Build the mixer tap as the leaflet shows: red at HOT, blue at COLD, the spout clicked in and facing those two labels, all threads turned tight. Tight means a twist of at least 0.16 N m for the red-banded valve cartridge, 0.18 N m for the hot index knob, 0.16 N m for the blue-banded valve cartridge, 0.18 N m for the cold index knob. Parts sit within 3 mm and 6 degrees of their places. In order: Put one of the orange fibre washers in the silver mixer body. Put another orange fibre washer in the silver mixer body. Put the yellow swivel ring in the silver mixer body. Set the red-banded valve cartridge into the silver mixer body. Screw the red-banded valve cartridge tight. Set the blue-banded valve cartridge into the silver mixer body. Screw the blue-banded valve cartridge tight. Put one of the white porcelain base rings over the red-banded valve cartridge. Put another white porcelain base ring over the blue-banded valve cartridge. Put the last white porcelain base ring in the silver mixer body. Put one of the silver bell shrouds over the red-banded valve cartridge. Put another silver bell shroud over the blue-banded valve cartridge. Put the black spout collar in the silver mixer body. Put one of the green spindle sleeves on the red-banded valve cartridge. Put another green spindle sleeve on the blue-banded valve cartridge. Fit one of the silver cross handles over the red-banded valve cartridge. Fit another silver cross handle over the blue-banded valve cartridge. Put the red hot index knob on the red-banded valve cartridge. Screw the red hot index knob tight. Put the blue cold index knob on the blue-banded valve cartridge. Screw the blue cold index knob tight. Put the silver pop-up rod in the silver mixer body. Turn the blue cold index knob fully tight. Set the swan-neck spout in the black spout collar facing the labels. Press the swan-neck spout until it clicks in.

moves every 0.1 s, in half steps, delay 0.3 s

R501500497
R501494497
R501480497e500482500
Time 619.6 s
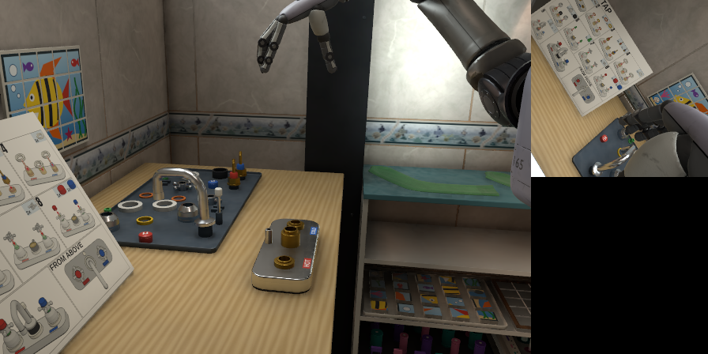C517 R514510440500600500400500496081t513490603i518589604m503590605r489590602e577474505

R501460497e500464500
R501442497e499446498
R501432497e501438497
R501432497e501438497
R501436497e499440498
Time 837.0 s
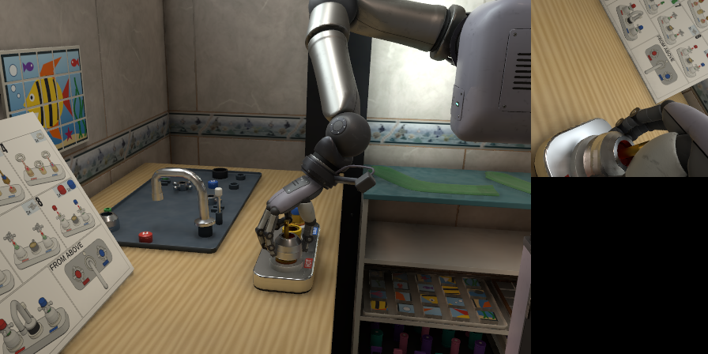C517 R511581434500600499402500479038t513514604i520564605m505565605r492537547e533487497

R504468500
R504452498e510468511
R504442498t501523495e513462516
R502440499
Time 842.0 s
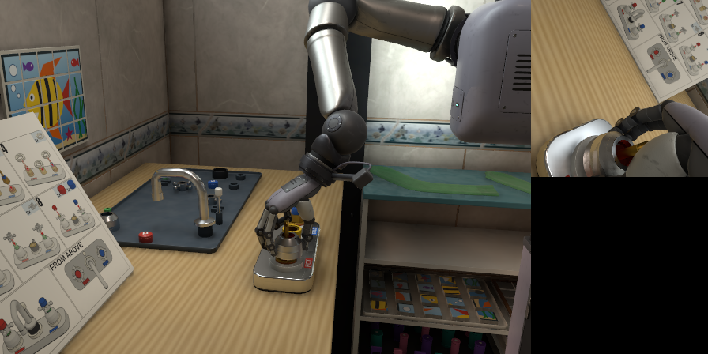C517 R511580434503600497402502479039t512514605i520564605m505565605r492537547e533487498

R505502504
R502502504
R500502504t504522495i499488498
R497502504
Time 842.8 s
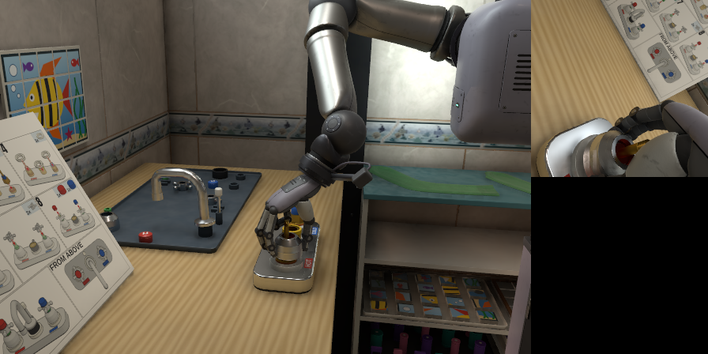C517 R511581434504600496402503479039t513514605i521564605m506566605r492537547e533487499

R502502495
R504502495
R505504497
R504506500500500500500
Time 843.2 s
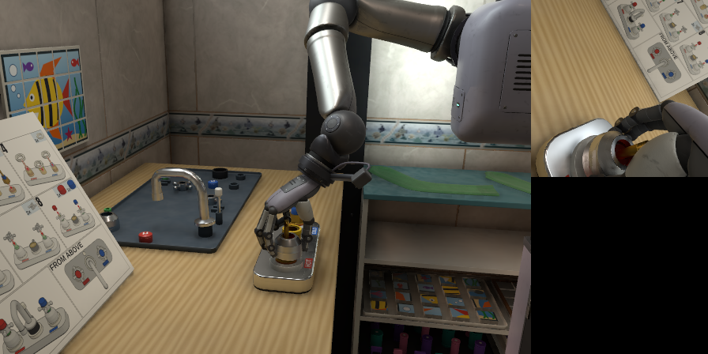C517 R511581434504600496402503479038t513513605i521564605m506565605r492537547e533487499

hold
hold
hold
R502488499
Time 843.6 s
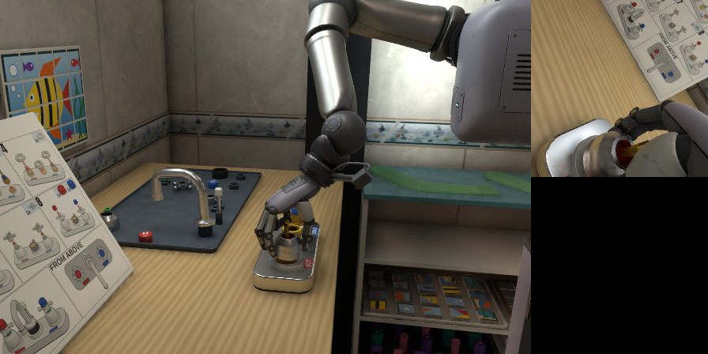C517 R511581434503600496402502479038t512514605i521564605m505565605r492537547e533487498

R502470499
R502452499
R504442498
R502438499e514460513
R502440499
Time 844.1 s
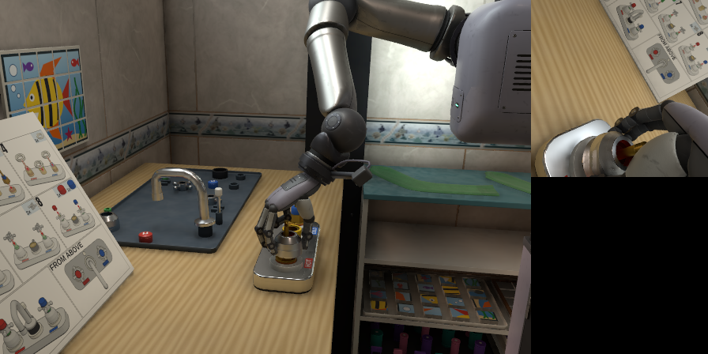C517 R511579434504600496402503479038t513514605i521564605m505565605r492537547e533486499

R500440500
R502444499
R502458499
hold
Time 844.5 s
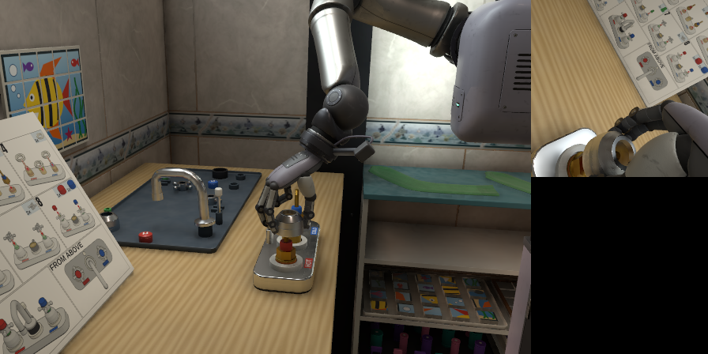C517 R511569434504600496402503479038t513513605i521564605m505565605r492537547e535480501

hold
R500496500
hold
hold
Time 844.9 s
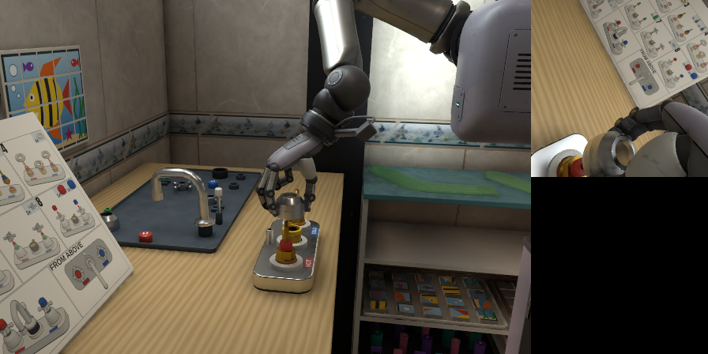C517 R511563434504600496402503479038t513513605i521564605m505565605r492537547e538475502

R500522500
R500546500
R500568500
R500572500
R500564500
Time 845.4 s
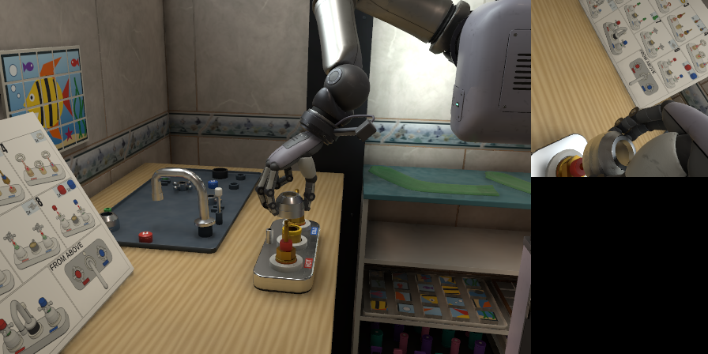C517 R511563434504600496402503479038t513513605i521564605m505565605r492537547e538475502

R502554499
R502540499
R502528499
R499518498e496520500
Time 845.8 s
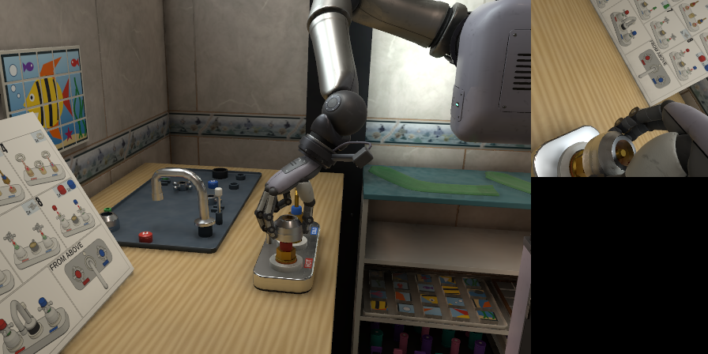C517 R511574434504600496402503479038t513513605i521564605m505565605r492537547e535482500

R497514499
R499514498
R503504496
R506500499
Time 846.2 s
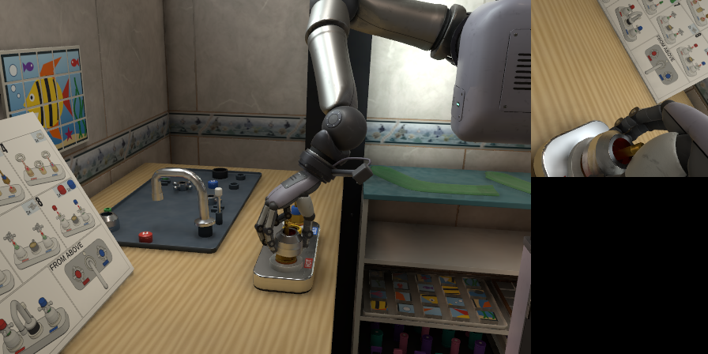C517 R511579434503600496402502479038t514513605i521564605m505565605r492537547e533486499

R507500501
R505502504
R502502504
R501502502
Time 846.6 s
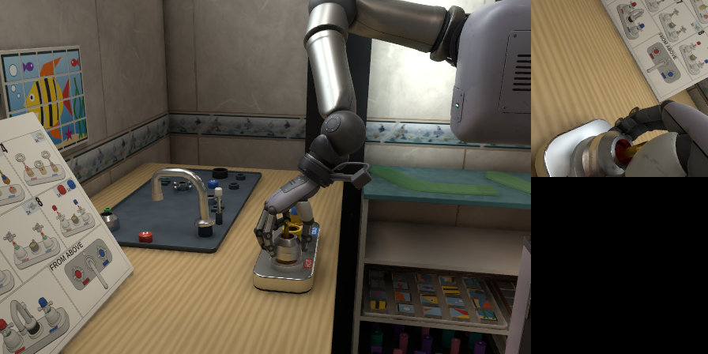C517 R511581434503600496402502479038t513514605i521564605m505565605r492537547e533487499

R499502498
R502504499
R504504498
hold
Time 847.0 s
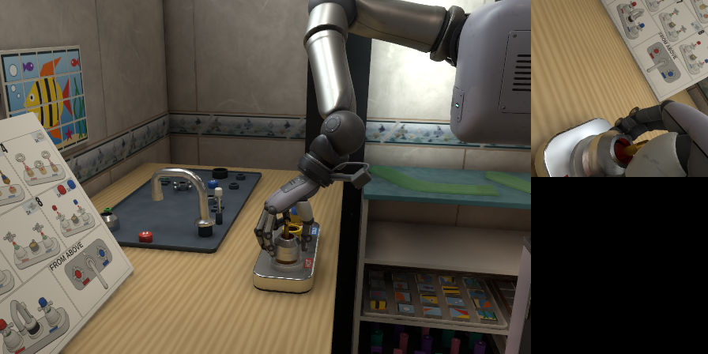C517 R511581434504600496402503479038t513514605i521564606m505565605r492537547e533487499

hold
R504496500
R504490500
R504488500
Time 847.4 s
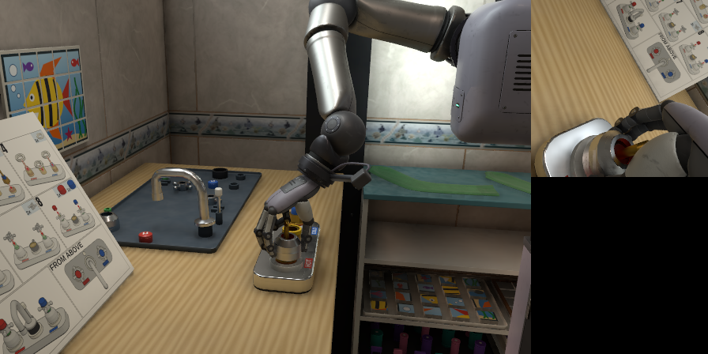C517 R511581434503600496402502479038t513514605i521564606m505565605r492537547e533488499

hold
hold
R502496499
hold
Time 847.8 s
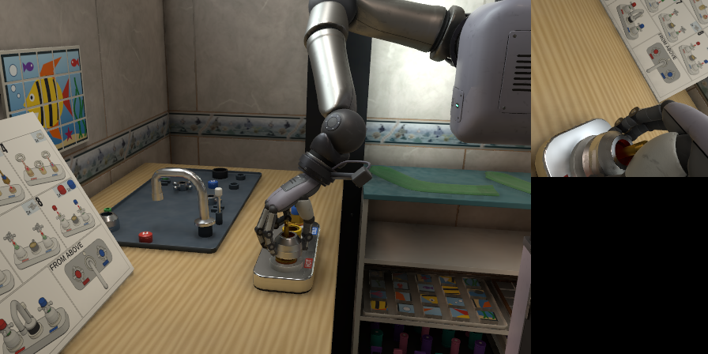C517 R511580434504600496402503479038t513514605i521564606m505565605r492537547e533487499

hold
R500502500
R496506500
hold
R495506498
hold
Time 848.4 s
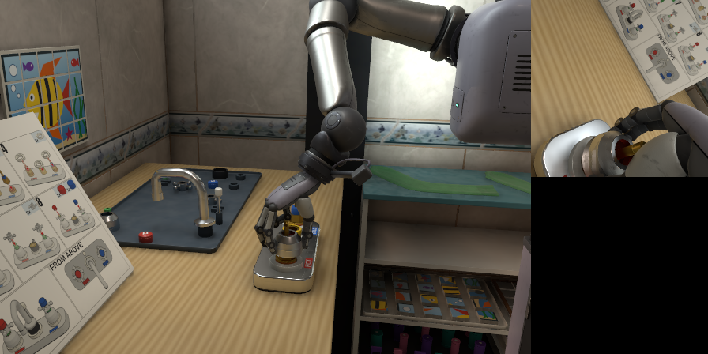C517 R511579434504600496402503479039t513513605i521564606m505565606r492537547e533486499

R503502496
R506500499
R507500501
R504500503
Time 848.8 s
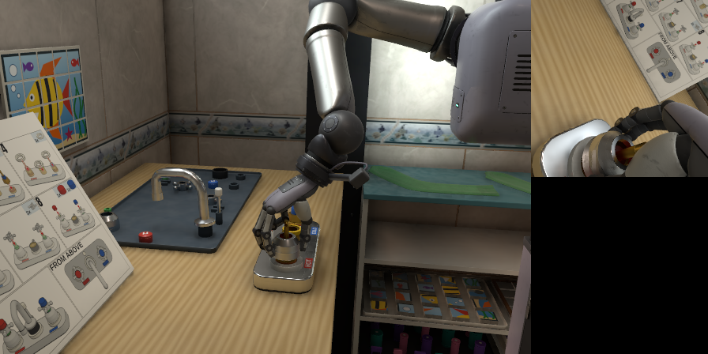C517 R510581434504600496402503479039t513513605i521564606m505565605r492537547e533487499

R499500503
R498500501
R496500497
R498502496
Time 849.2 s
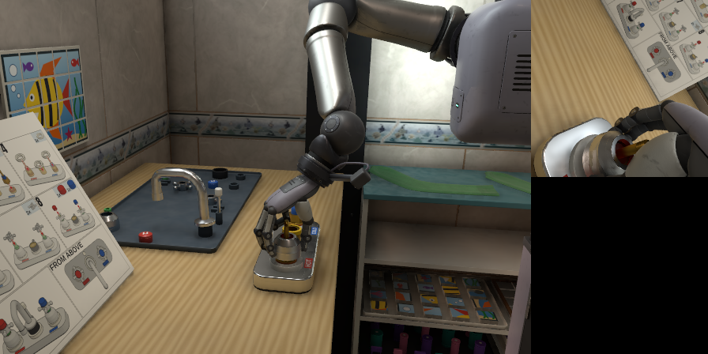C517 R511581434504600496402503479038t513514605i521564606m505565606r492537547e533487499

R501502497
R504502498
hold
hold
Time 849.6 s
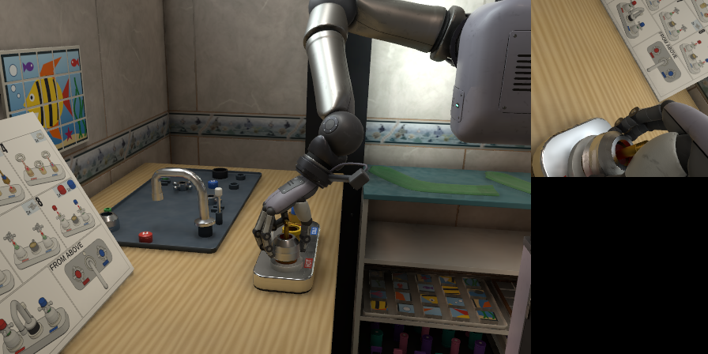C517 R510581434504600496402503479039t513513605i521564606m505565606r492537547e533487499

Rt501523494i498488497
hold
hold
R502502499
R502508499
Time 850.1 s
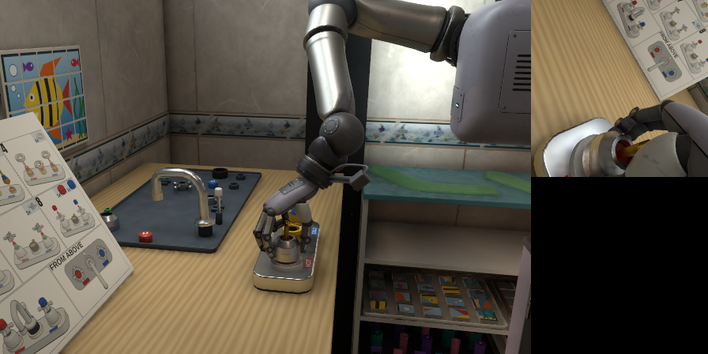C517 R510581434504600496402503479038t513513605i521564605m505565606r492537547e533488499

R500510500
R500508500
hold
R502502499
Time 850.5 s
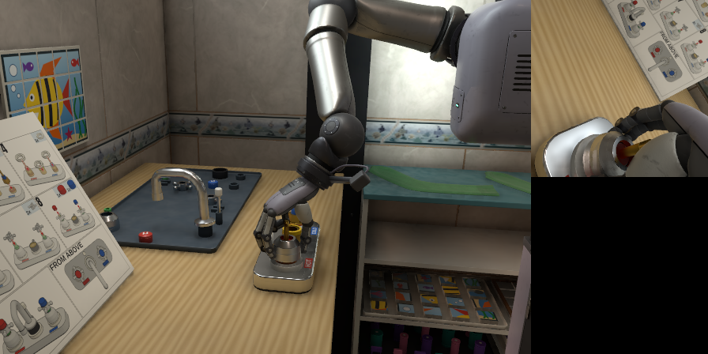C517 R510582434504600496402503479038t513513604i521564605m505565606r492537547e533488498

R502500499
hold
hold
Rt501512498i499494499m500494498
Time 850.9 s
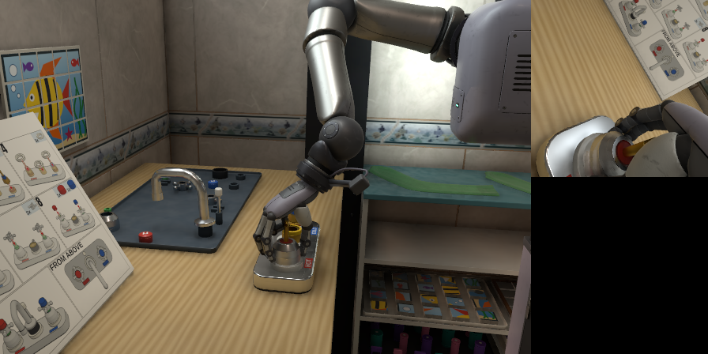C517 R510583434504600496402503479038t513513604i521564605m505565606r492537547e533489498

Rt500500501i500499500m500499500
Rt500499500i500502500m500502500
Rt500498500i500503500m500503500
Rt500497499i500504500m500504500
Rt500493500i500507500m500507500r500499502
Rt500495500m500505500r500498505
Ri499504500r500498505
Ri499501500r500498505
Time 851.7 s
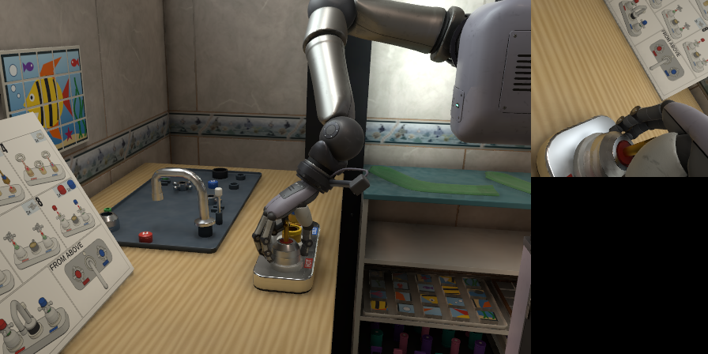C517 R510583434504600496402503479047t512509604i521568605m505569606r492537547e533489498

Rt500501500r500499504
hold
Rr500500502
hold
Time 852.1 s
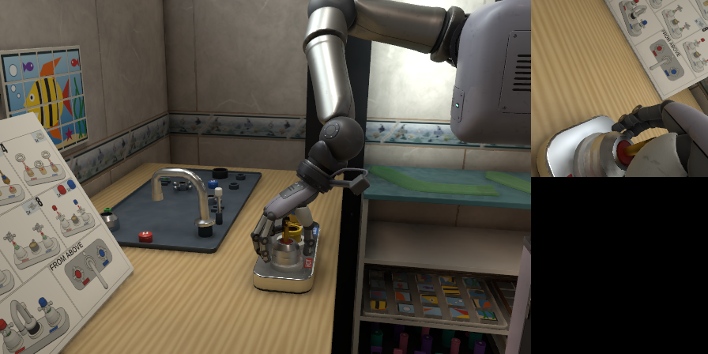C517 R510583434504600496402503479055t512505604i520573605m506573606r492534553e533489498

hold
R502486499
R502464499
R502434499
R502406499e521434523
R502394499
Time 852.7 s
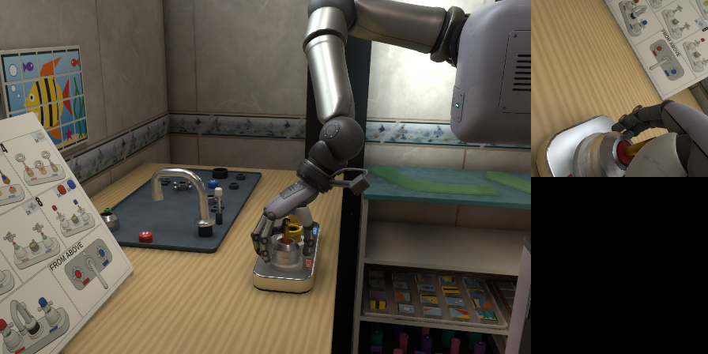C517 R510583434504600496402503479054t512506604i520573605m506573606r492534555e533489498

R502398499
R502422499
hold
hold
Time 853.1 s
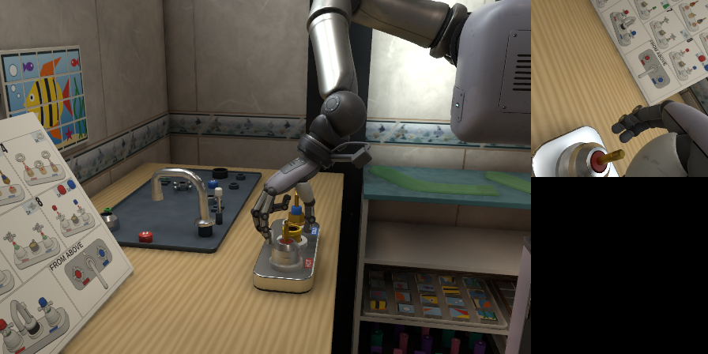C517 R510571434503600496402503479054t512506604i520573605m506573606r492534555e535480501

hold
hold
R500498500
B501500501
